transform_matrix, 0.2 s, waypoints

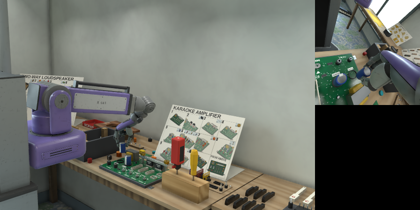R 458 48 103, 1 1 -100, -58 82 0, 21, tips 15 30 122, 24 68 123, 6 65 123, -8 28 65, -17 31 57. Base. Camera -627 -1189 646, 72 67 -21, 69 -73 3
matrix: -0.816 -0.578 0.012 0.458 -0.578 0.816 0.010 0.048 -0.016 0.001 -1.000 0.103; gripper: 0.021; thumb: 0.015 0.030 0.122; index: 0.024 0.068 0.123; middle: 0.006 0.065 0.123; ring: -0.008 0.028 0.065; little: -0.017 0.031 0.057
base: 0.000 0.000 0.000

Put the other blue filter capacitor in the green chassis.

matrix: -0.711 -0.703 -0.004 0.442 -0.703 0.711 0.006 0.045 -0.002 0.007 -1.000 0.077; gripper: 0.006; thumb: 0.018 0.055 0.111; index: 0.022 0.053 0.120; middle: 0.005 0.052 0.117; ring: -0.008 0.029 0.064; little: -0.016 0.031 0.058
